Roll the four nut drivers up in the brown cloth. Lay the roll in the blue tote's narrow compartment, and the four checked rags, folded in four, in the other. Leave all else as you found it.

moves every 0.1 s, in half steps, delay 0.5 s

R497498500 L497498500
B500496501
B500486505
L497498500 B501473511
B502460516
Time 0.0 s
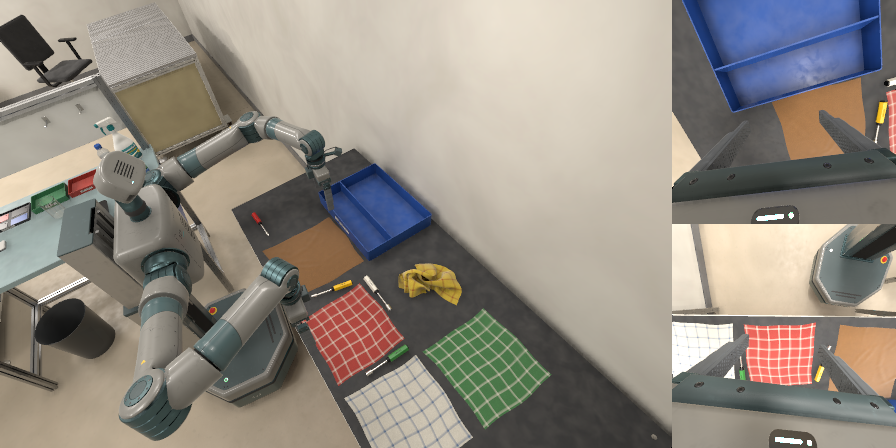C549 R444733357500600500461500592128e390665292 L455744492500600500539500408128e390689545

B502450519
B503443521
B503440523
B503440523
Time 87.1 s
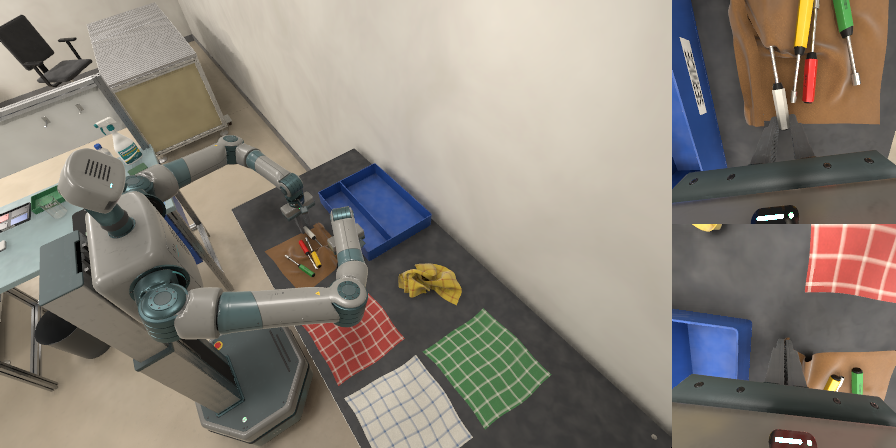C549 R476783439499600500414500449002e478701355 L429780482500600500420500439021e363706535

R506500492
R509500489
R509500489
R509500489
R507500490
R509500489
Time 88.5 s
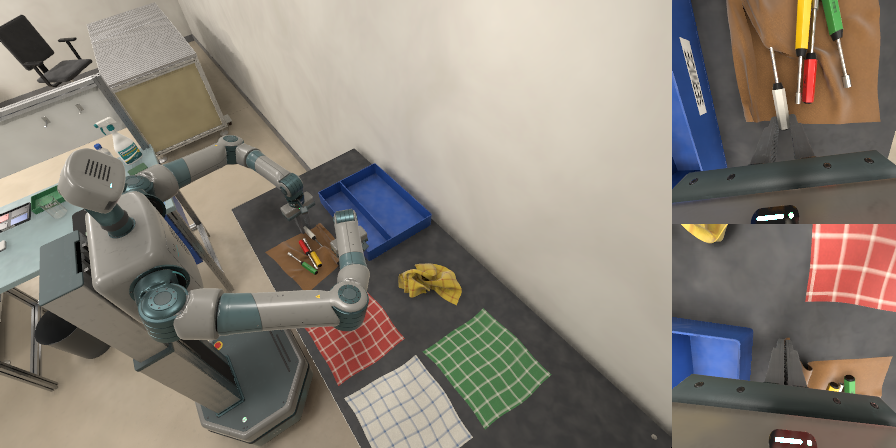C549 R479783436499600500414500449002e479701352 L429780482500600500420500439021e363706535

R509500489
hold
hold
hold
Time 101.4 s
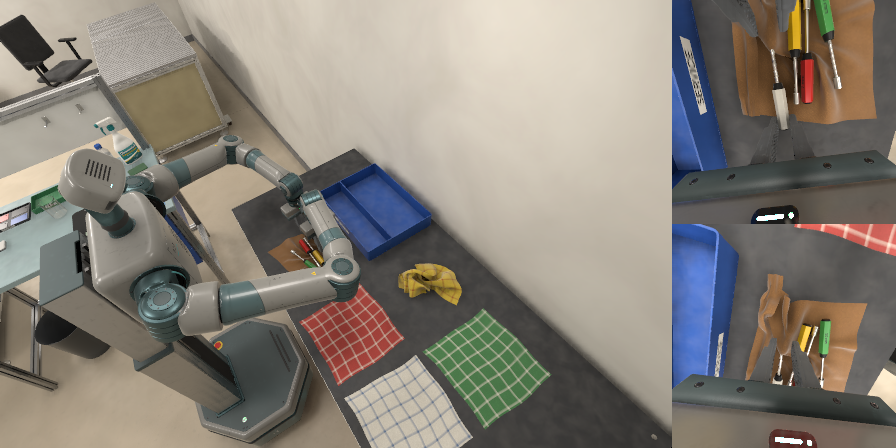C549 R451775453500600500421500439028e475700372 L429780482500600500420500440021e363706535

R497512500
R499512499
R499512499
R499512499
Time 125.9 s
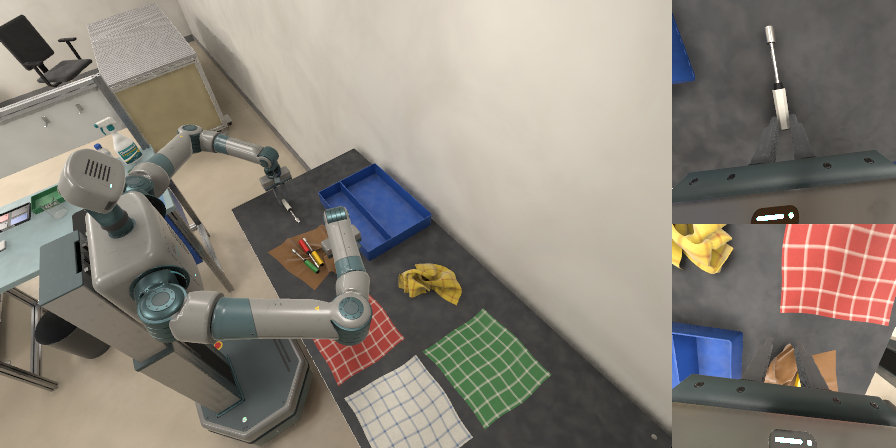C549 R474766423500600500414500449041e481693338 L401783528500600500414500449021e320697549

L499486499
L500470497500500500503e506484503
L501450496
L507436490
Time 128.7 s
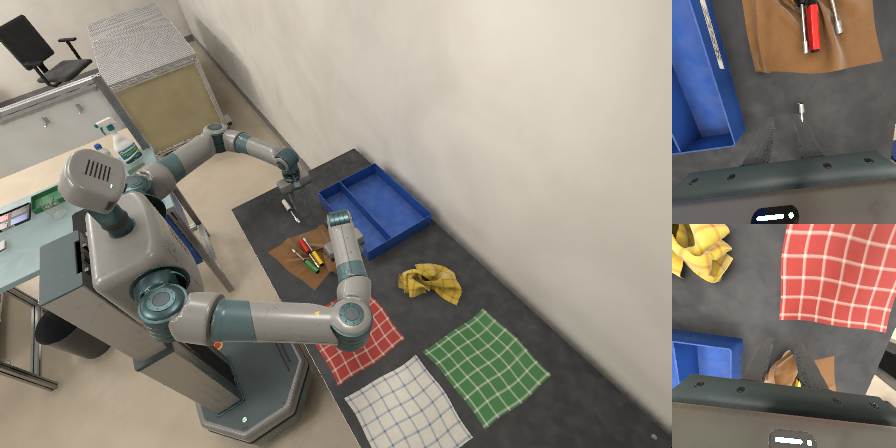C549 R476766421500600500414500449041e481692336 L426770505500600499414500449035e350696543

R390516485500466500500
R387524485500464500489
R393538490500468500500
R401550493499474501495
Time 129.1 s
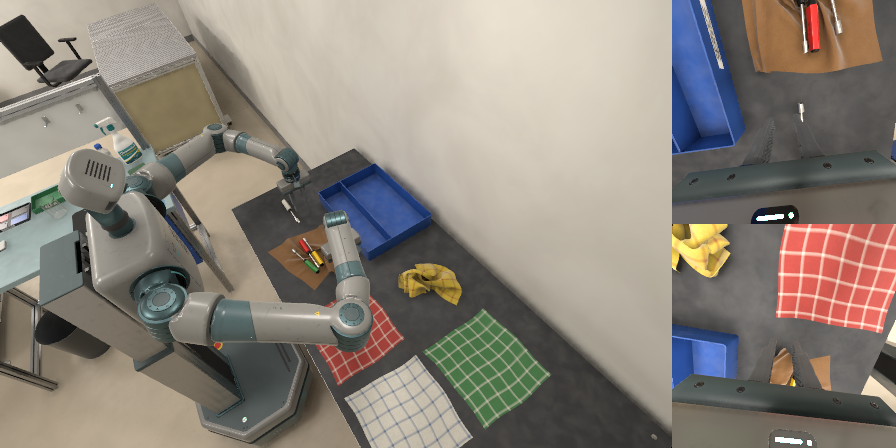C549 R470767420500600500418500443029e481693336 L426770505500600499414500449035e350696543

R425554501499482501500e493538530
R452552502
R474544505
R486538503
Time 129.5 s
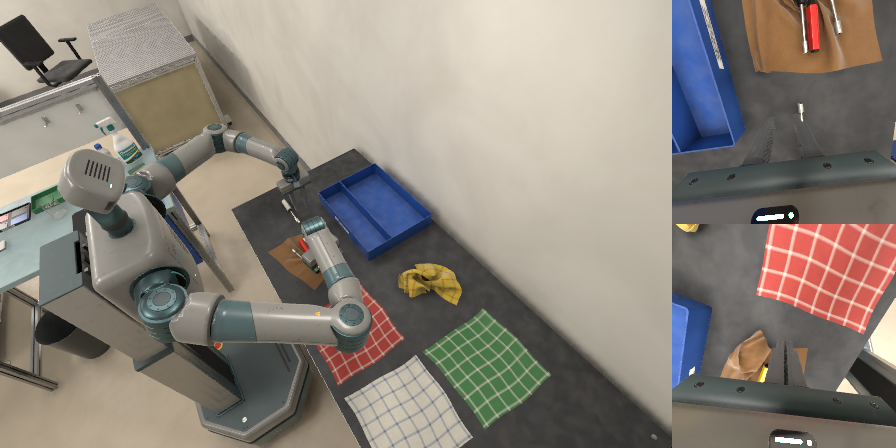C549 R452771418500600500431500428003e480697338 L426770505500600499414500449035e350696543

R493530501
R496522501
R497514500
hold
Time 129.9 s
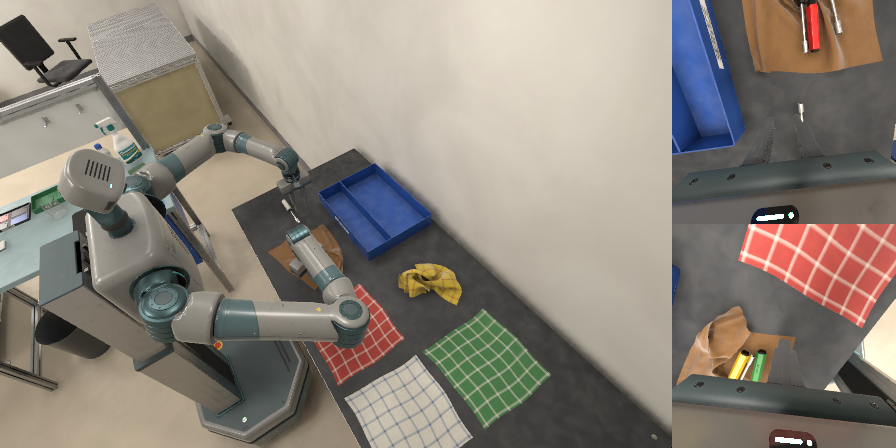C549 R441780418500600499437499423000e478704343 L426770505500600499414500449035e350696543

hold
hold
hold
hold
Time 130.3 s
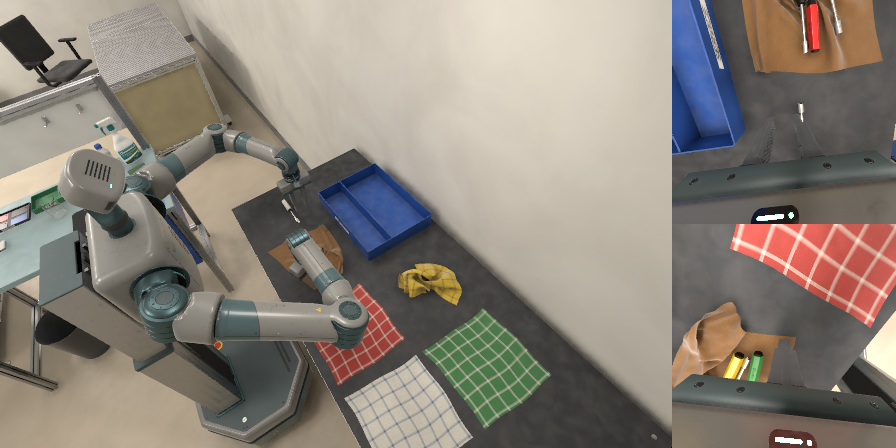C549 R441784418500600499437499423000e478706343 L426770505500600499414500449035e350696543

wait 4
R494502494500502500500
R489502491500506500500
R480502486500508500500
R475502480500510500500
R471502476500512500500
R471502476500514500500
R471502476501514501500
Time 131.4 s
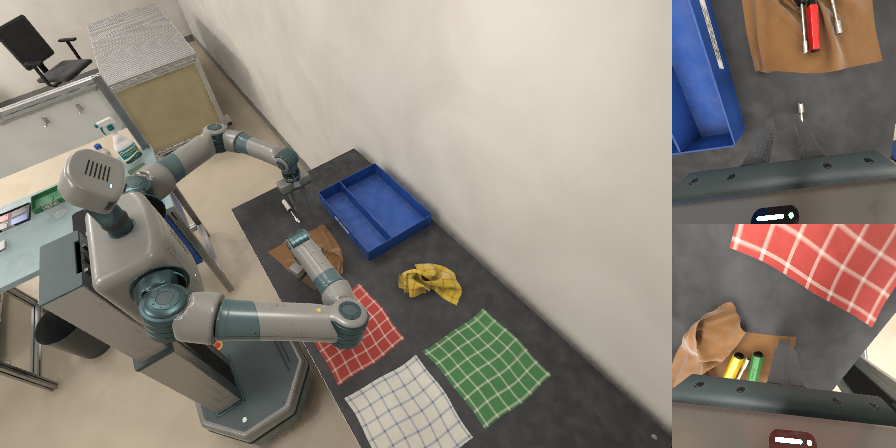C549 R440784418500600500436500423000e478707343 L426770505500600499414500449035e350696543

R471502476500514503500
R469502474499514501500
R471502476499514501500
R471502476499512501500
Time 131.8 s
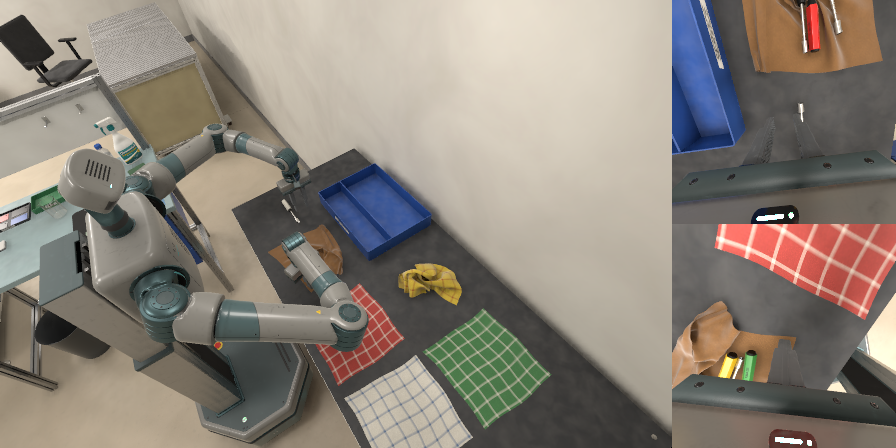C549 R436784415501600500431501428000e477708342 L426770505500600499414500449035e350696543

R471502476499514501500
R471502476499514501500
R472502477500514500500
R472502477500512500500
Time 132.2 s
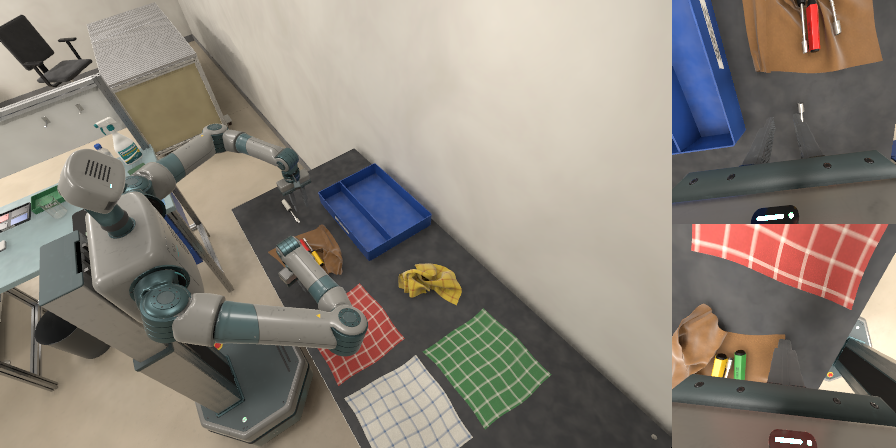C549 R432785412500600500425501434000e476711340 L426770505500600499414500449035e350696543

R471502478500512500500
R472502480499510501500
R479502484499508501500
R486502489
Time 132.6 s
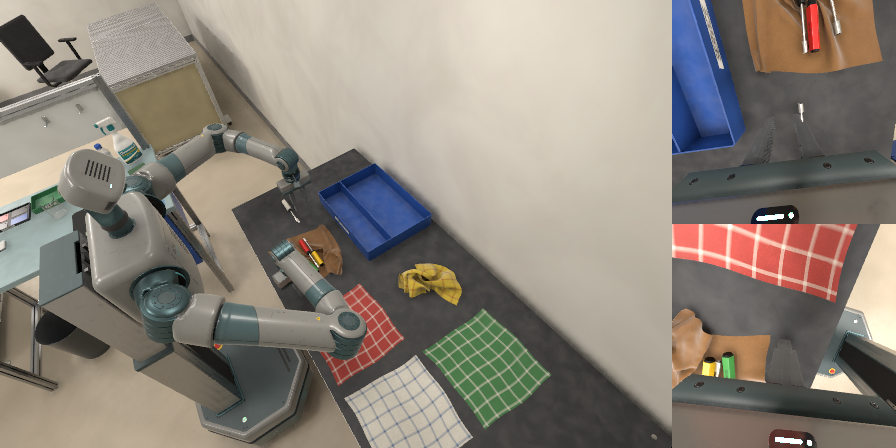C549 R428785408500600500420500440000e475713339 L426770505500600499414500449035e350696543

hold
hold
hold
hold
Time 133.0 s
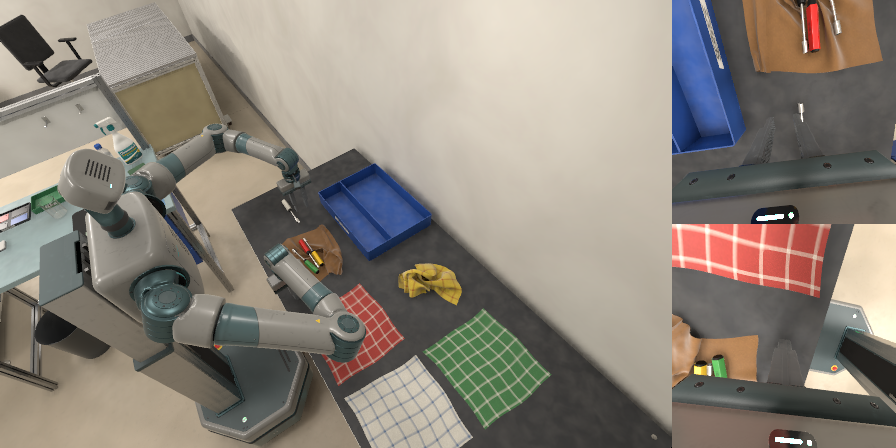C549 R424785405501600500416501445000e474715338 L426770505500600499414500449035e350696543

R497498497 L499498482
R497492497500500500510 L499500462501500499503
R500484500500500500508 L498504432
R503476503500500500510 L498506412
R506472506 L500510400
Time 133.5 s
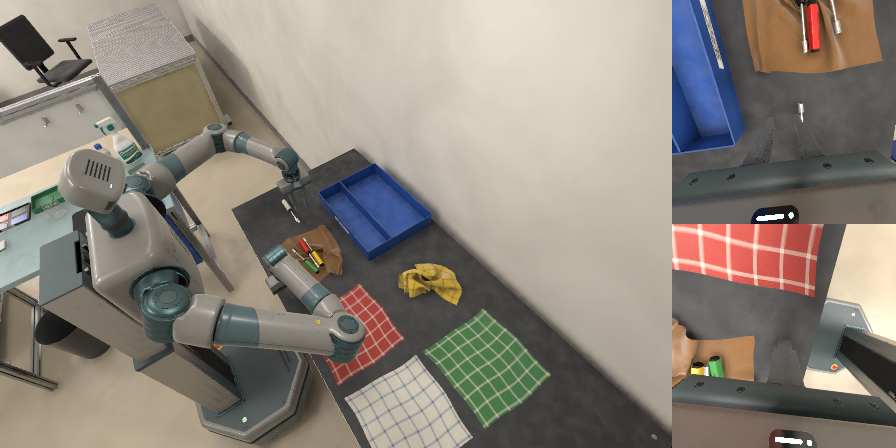C549 R423785405500600500416500446000e474715338 L426770505500600499414500449035e350696543

R508470509500498500504 L501512395500500500503
R513470513 L500516394
R515470519500496500508 L497518397e561522460
R524472530500496500500 L497524411e551522464
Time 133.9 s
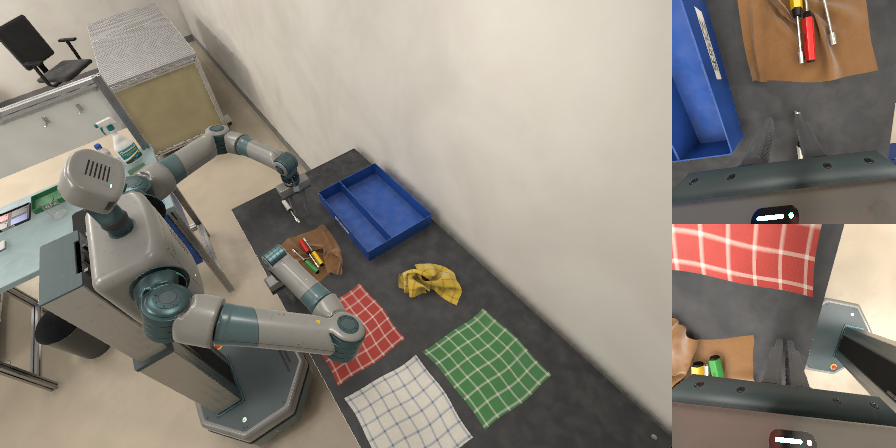C549 R423783405500600500416500446010e475714338 L426771496501600500414501449038e354698541

R532476539500494500504 L498528429e540526467
R536482546500492500500 L498528455499500501500
R533488548500490500500 L497524477499500501503
R531492548500490500500 L499520490
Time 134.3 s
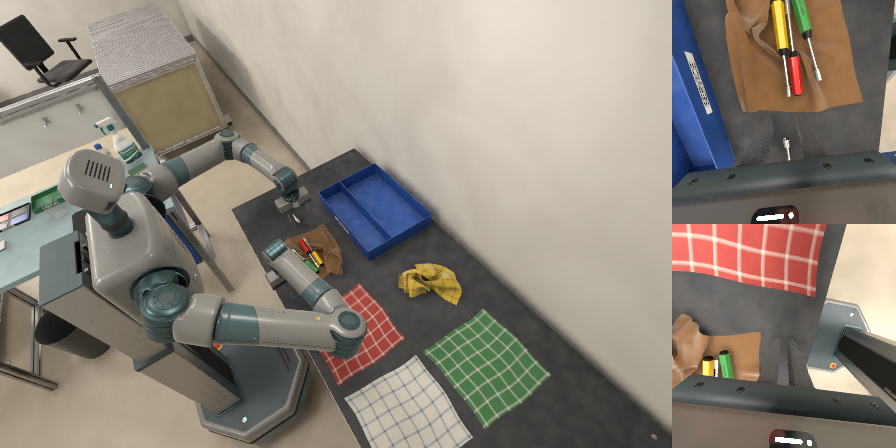C549 R425778407500600500417500445022e476711340 L426773478500600500414501449041e363703535

R531494548501490499505 L497516494
R531494548501492499500 L497516494
R529496547501492499500 L497514497
R529496547501492499500 L497514497
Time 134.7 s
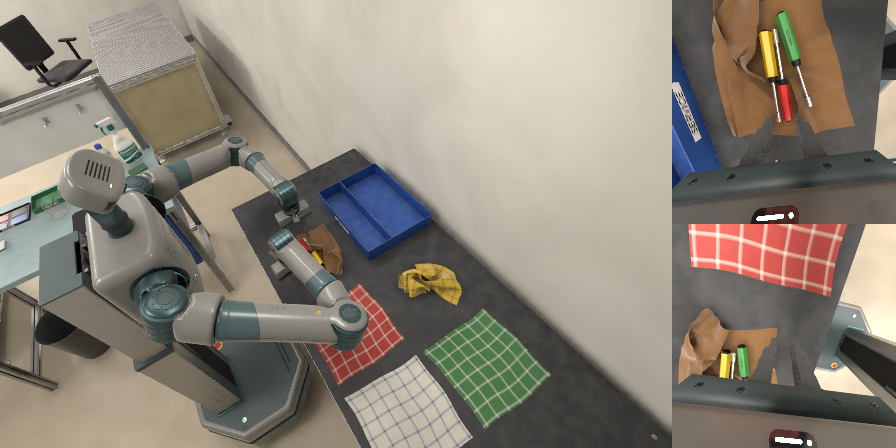C549 R431775414500600499419499441026e477707344 L426778469500600500414500449044e369706531

R528496546501490499503 L499514499
R525496540500492500500 L499512499
R518498530500494500500 L499508499
R511500517
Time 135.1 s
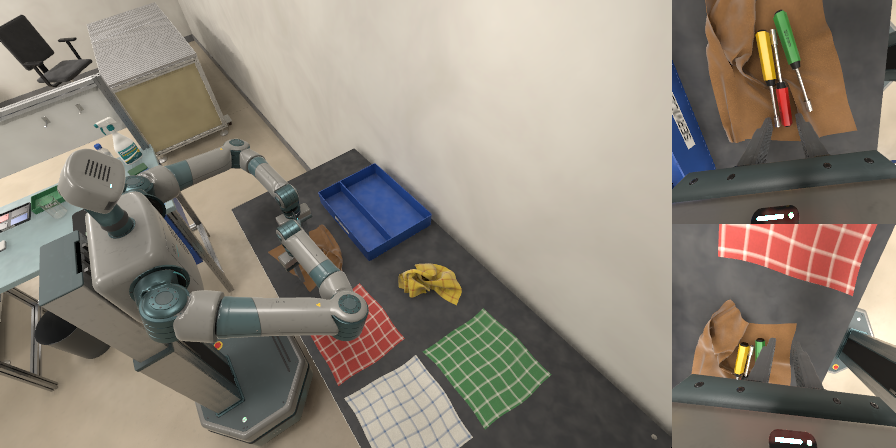C549 R436774423500600500422500437031e478705349 L426781468500600500414500449044e369708530

hold
hold
R499498499
L500504500501500499494
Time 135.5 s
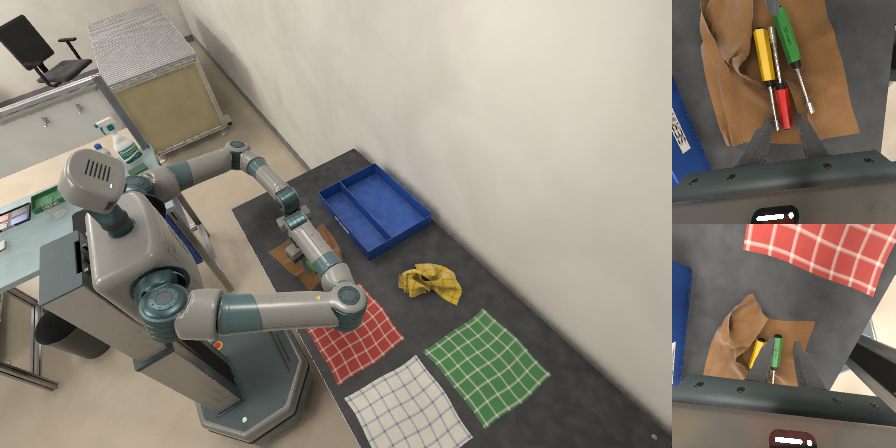C549 R441774430500600499426499433034e478704354 L426783468500600500414499449044e369709530

hold
L499504499501500499494
hold
L499498499499500499494
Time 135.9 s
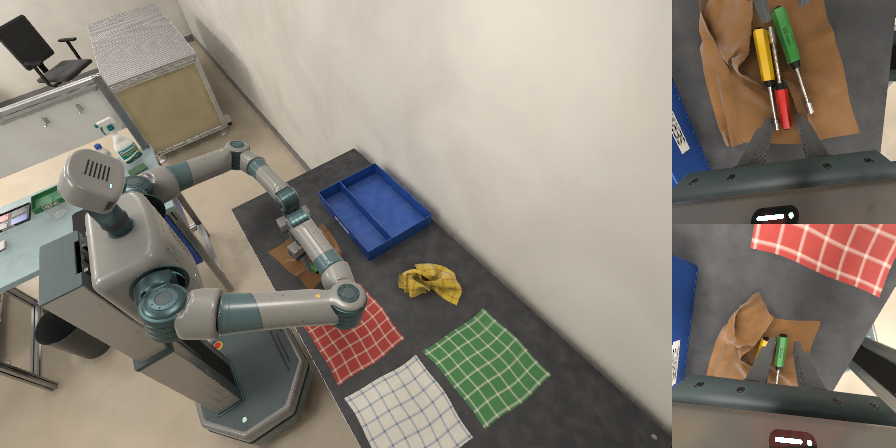C549 R441774431500600500426500433034e478704355 L426783468499600499414499449044e369710530

hold
L499496499500500500500
hold
L499498499501500499494
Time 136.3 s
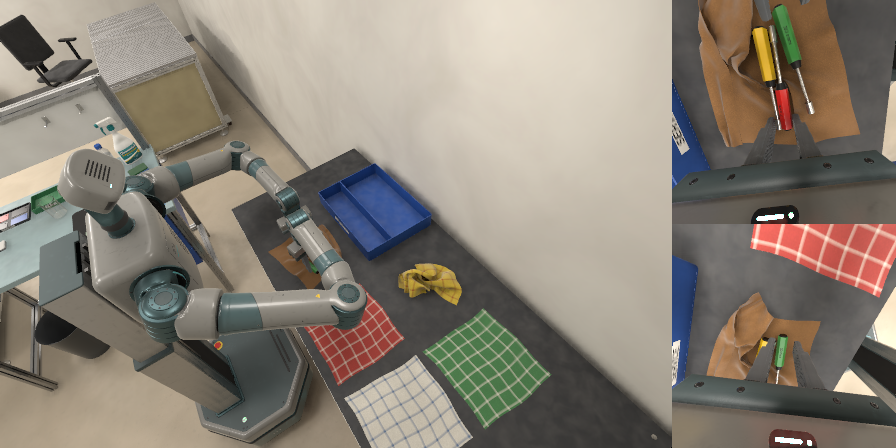C549 R442774431500600500426500433034e478704355 L426784468500600500414500449032e369710530

hold
hold
hold
hold
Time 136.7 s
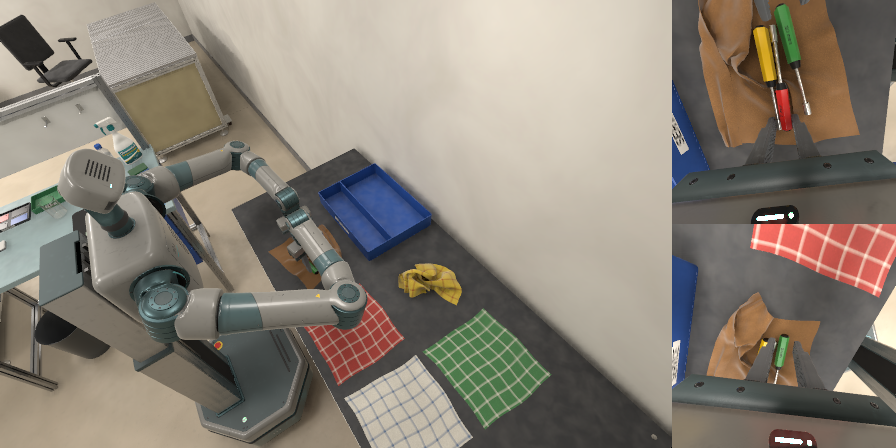C549 R441774431500600500426500433034e478704355 L426784468500600500414500449030e369710530

hold
hold
hold
hold
hold
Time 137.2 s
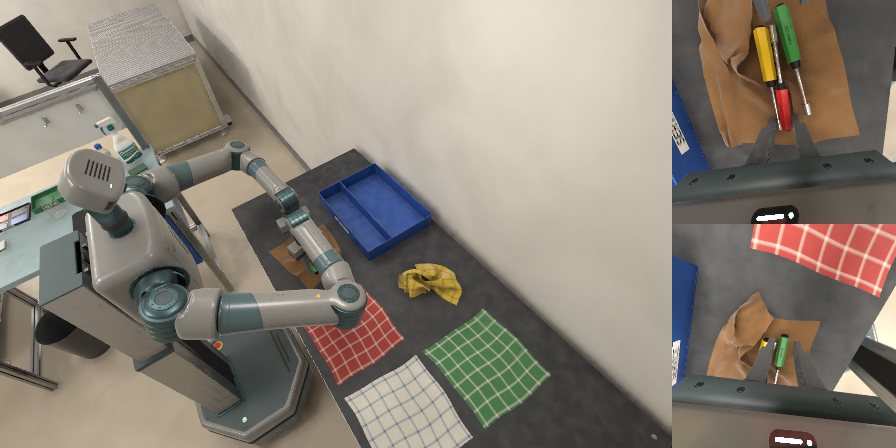C549 R441774431500600500426500433034e478704355 L426784468500600500414500449029e368710530

hold
hold
hold
hold
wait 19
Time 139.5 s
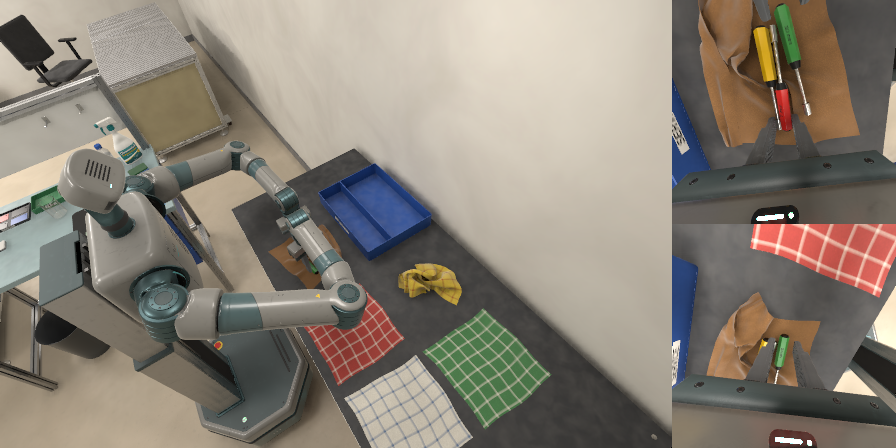C549 R441774431500600500426500433034e478704355 L426784468500600500414500449029e368710530

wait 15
L499494499
L499490499
L499484501
L499480501
L497476503
L496476501
L497480500
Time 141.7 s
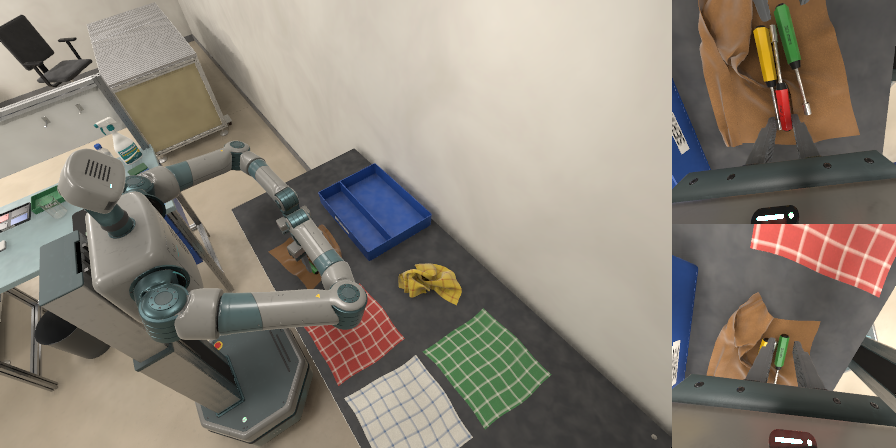C549 R441774431500600500426500433034e478704355 L426783468500600500414500449029e368710530

L497484500
hold
hold
hold
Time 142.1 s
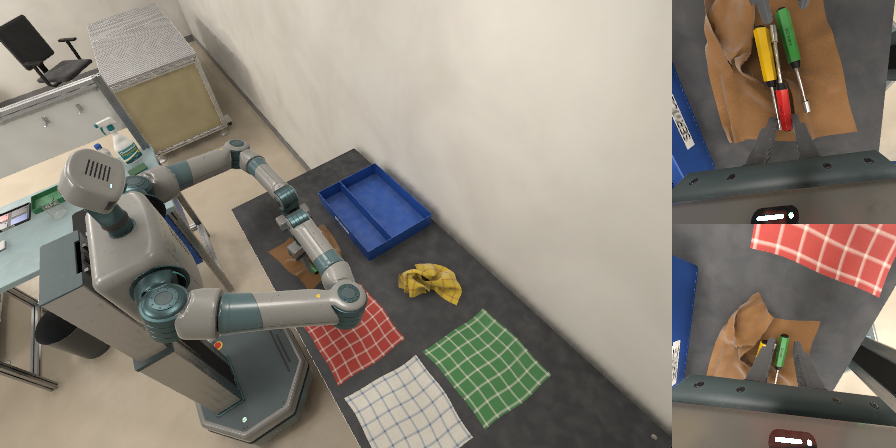C549 R441774431500600500426500433034e478704355 L426780468500600500414501449029e368708531

hold
hold
hold
hold
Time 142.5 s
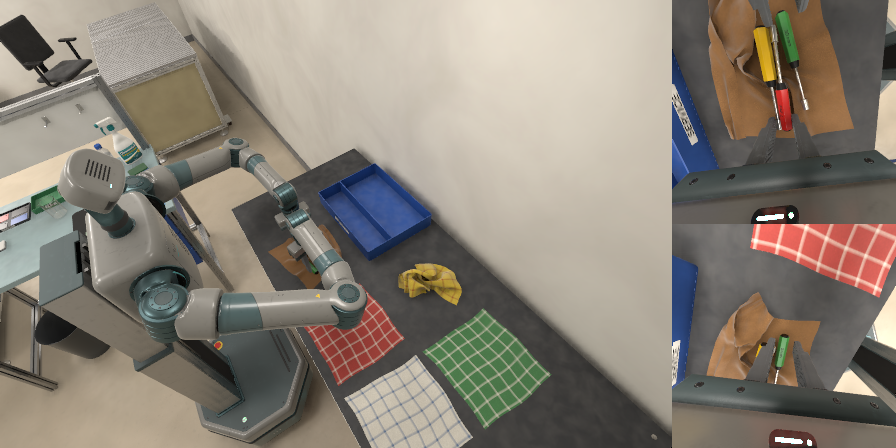C549 R441774431500600500426500433034e478704355 L426778469500600500414500449029e368707531

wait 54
L494492506
L489484514
L481476527
L474472536
L464474549
L458478560
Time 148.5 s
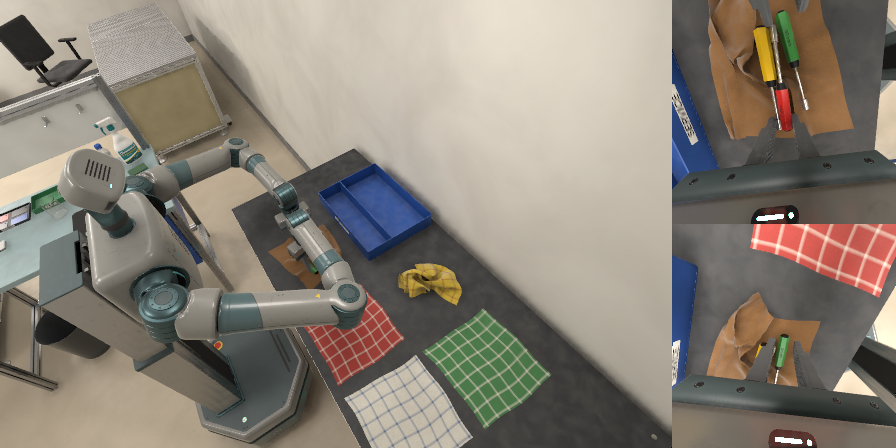C549 R441774431500600500426500433034e478704355 L426778469500600500414500449029e368707531

L450486572
L445490579
L442494581
L442494581e410474537
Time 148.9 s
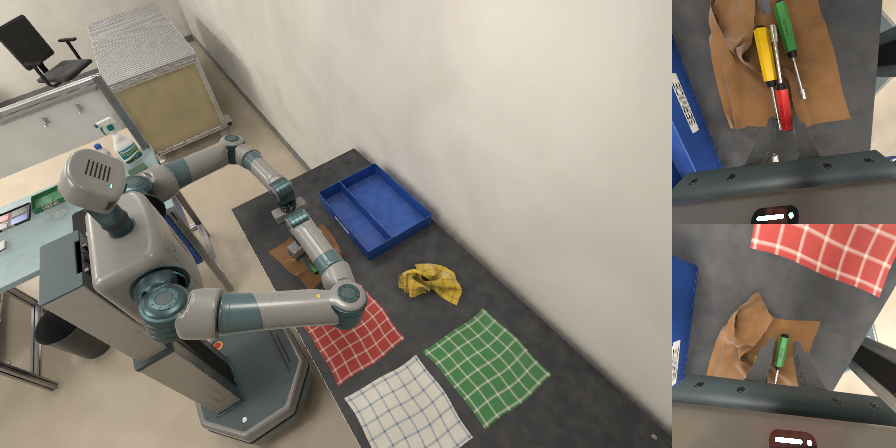C549 R441774431500600500426500433034e478704355 L422774475501600500414501449029e363704535

R499500499 L444496583
R499502499 L447498583
R497506500 L447502586
R497510500 L448504584
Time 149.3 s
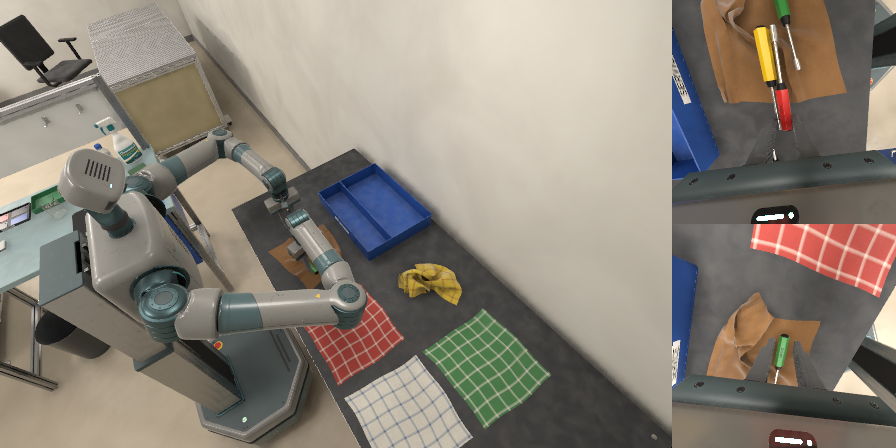C549 R441774431500600500426500433034e478704355 L413773488501600500414501449029e348701543

R497516500 L448508584
R499522501 L448512581
R499528501 L454518576
R499532501 L460524565
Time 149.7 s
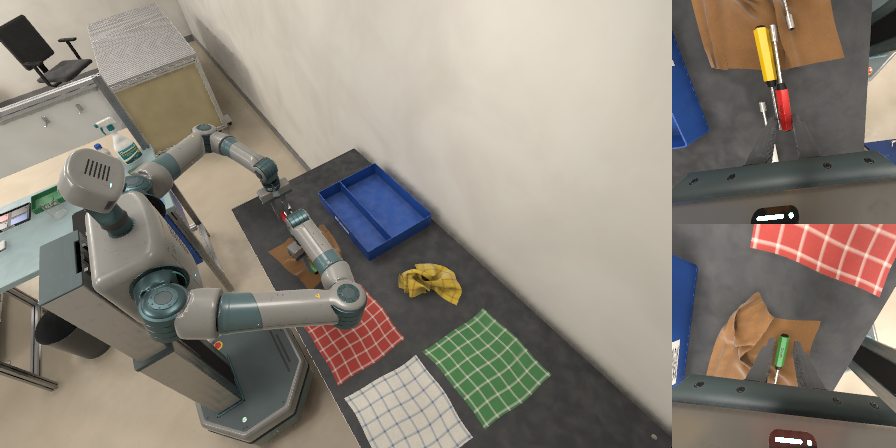C549 R441774431500600500426500433034e477704355 L404773502500600500414500449029e332697548

R499528499 L474528542
R499522499 L487530521
R500514497 L497528508
R500510497 L500526503
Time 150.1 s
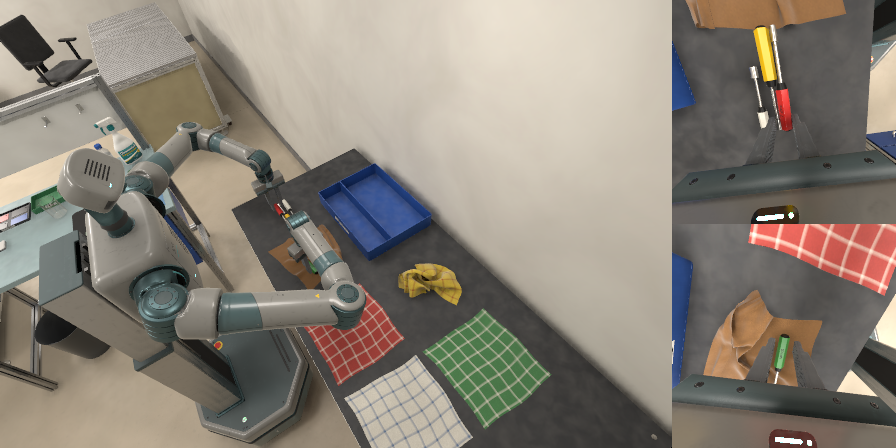C549 R441778432500600499426500433034e477706355 L395775517500600500414500449029e317694550

R500508497 L500522500
L500516497
R499502499 L500508497
hold
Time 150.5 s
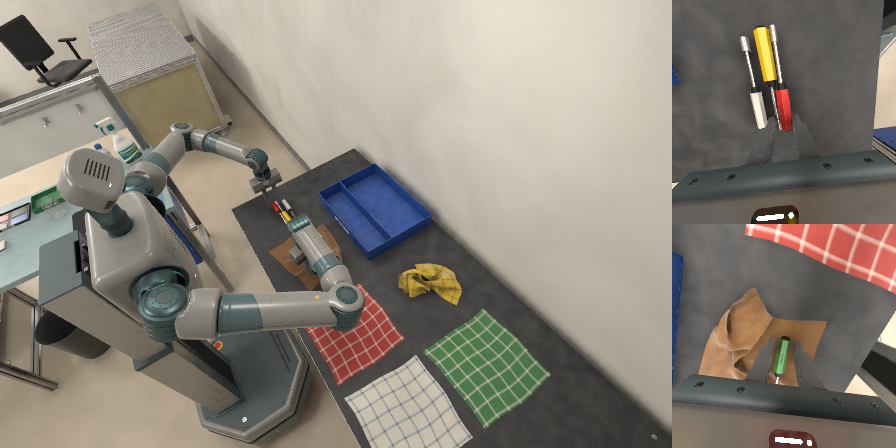C549 R441783432500600500426500433034e476709355 L391780523500600500414500449029e313695549

hold
hold
R500498497500500500494 L499498499500500500510
L499498499500500500507
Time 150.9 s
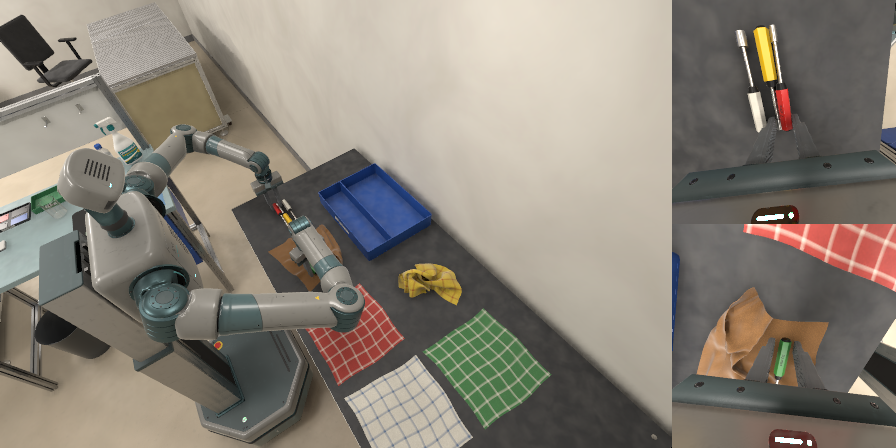C549 R441784432500600500426500433034e476709355 L392784523500600500414500449029e313696549

hold
R497498497500500500494
hold
R497500497501498499494
hold
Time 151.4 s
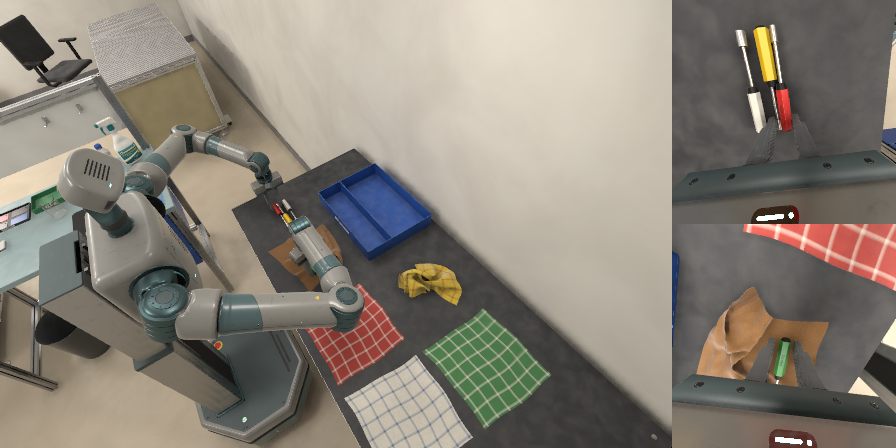C549 R441784432500600500426500433028e476709355 L392784523501600500414500449039e313697549

R500500497500500500494
hold
hold
hold
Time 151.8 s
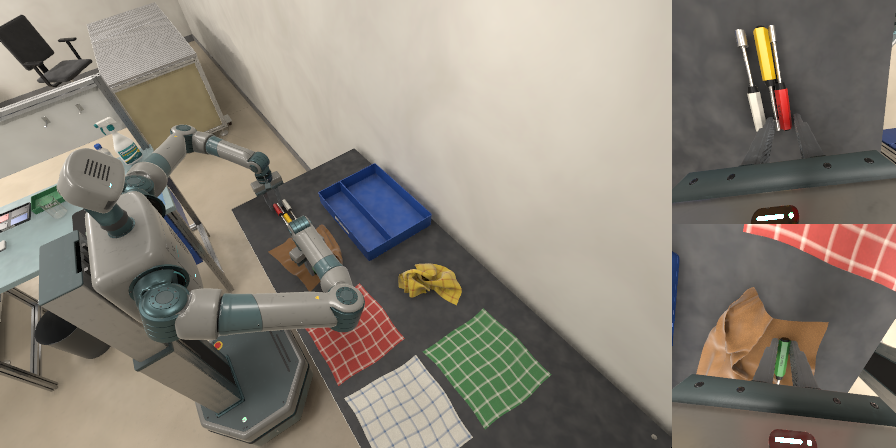C549 R441784432500600500426500433022e476709355 L392784523501600500414500449036e313696549

hold
hold
L500498497
hold
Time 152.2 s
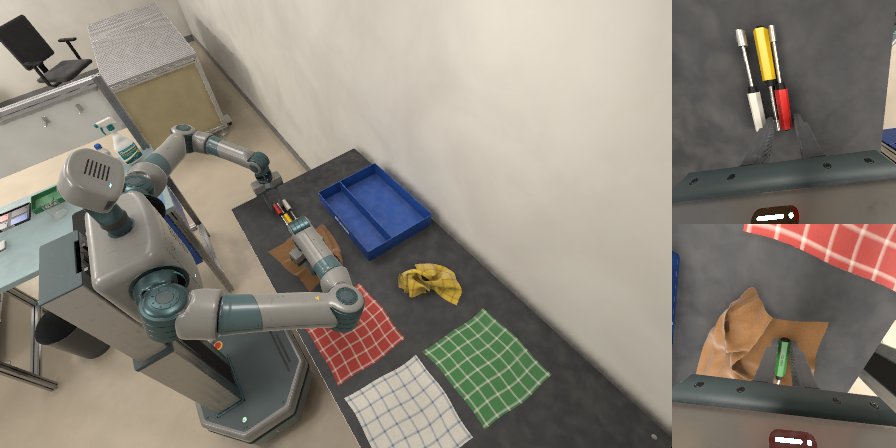C549 R441784432500600500426500433021e476709355 L392784523501600500414500449036e313696549

L500496497
L500496497
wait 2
R499490499 L500490497
R499480499 L500482497
R497464500 L499468499
R496454504 L499460499
R483450520501502501500 L497454500e501476504
R467454541501506501500 L496456501
R448466564500510500500 L493466504
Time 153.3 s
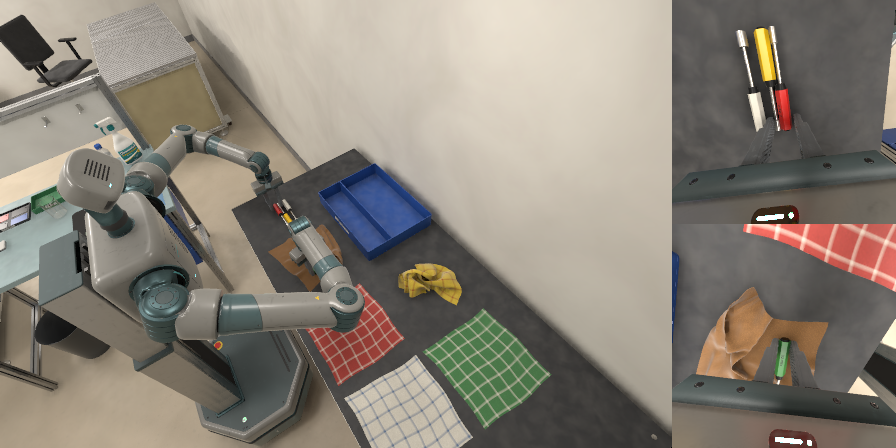C549 R441783432500600499426500433021e476709355 L392783523501600500414500449036e313696549

R435478583500512500500e476498607 L490478507
R425488592500514500500 L490486507
R423492595501514499500 L491490506500500500497
R425494595503512500500 L494492503
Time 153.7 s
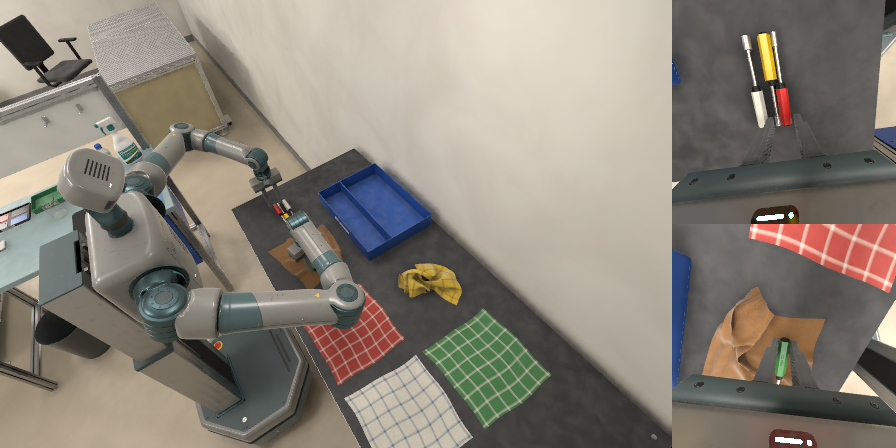C549 R439776434500600500426500433021e476705359 L392777523501600500414501449036e312693550

R428496595503512500500 L497494500
R431498598503510500500
R432502600501510499500 L499496499
R434506601501508499500
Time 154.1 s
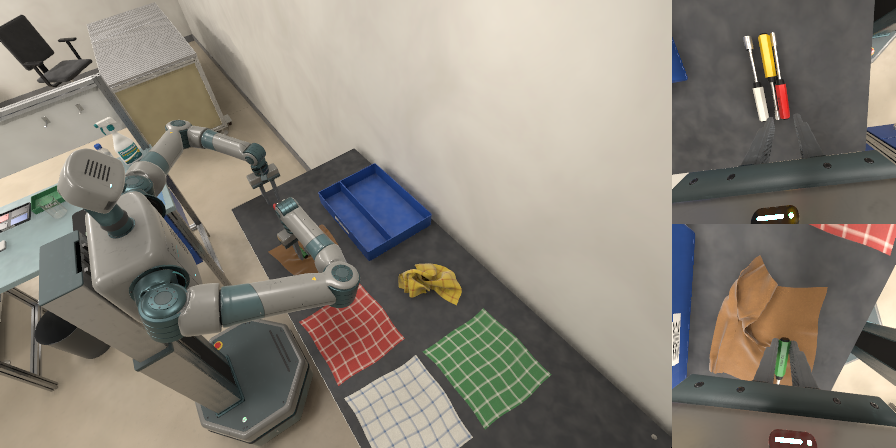C549 R428773448500600499421499439021e471706378 L390773524501600500414500449035e310691550

R434510601503508500500
R435518597503506500500
R442526590503506500500 L499498496501500501497
R460530562
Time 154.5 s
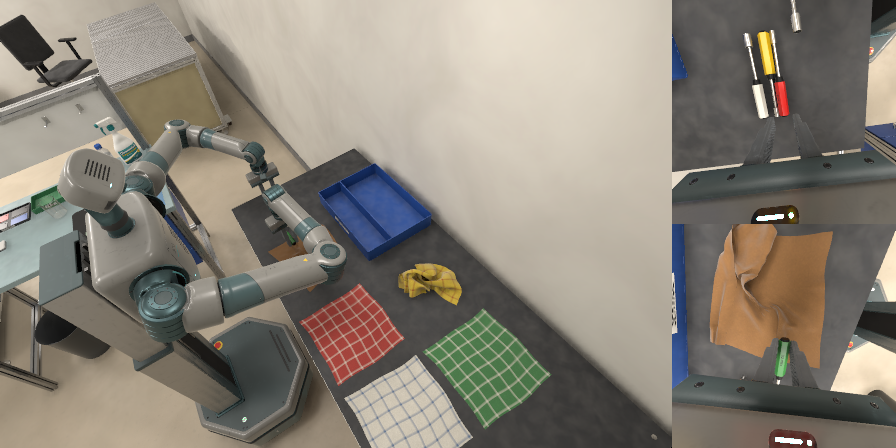C549 R416773465500600499417500444021e461707397 L390773525501600500414500449033e309691550

R480532534
R494530511 L500498497500500500500
R500530503
R501524499e493510501
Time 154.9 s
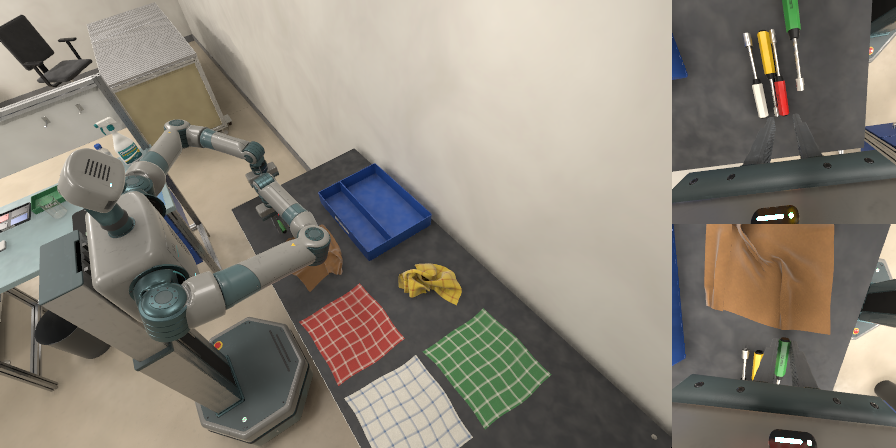C549 R404775482500600499414499448021e448709412 L390773525501600500414500449033e309691550

R501520499500500500510e496504501
R500510500500500500508
hold
hold
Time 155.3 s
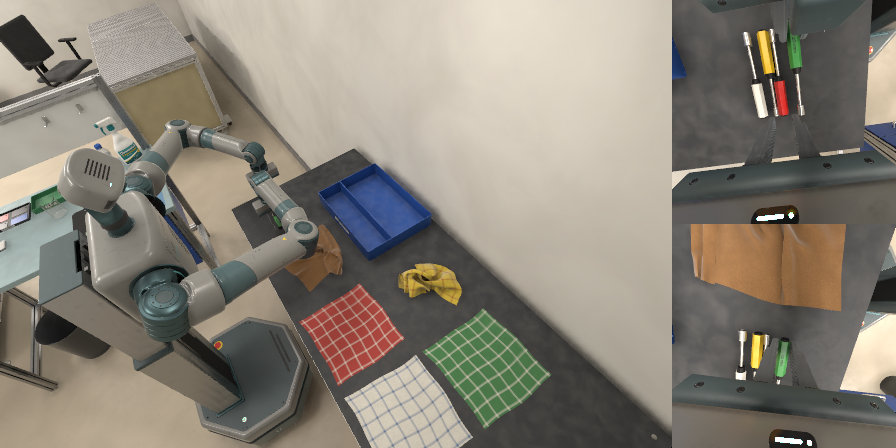C549 R401781489500600500414500449021e443712416 L390773525500600500414500449030e310691550

hold
hold
hold
hold
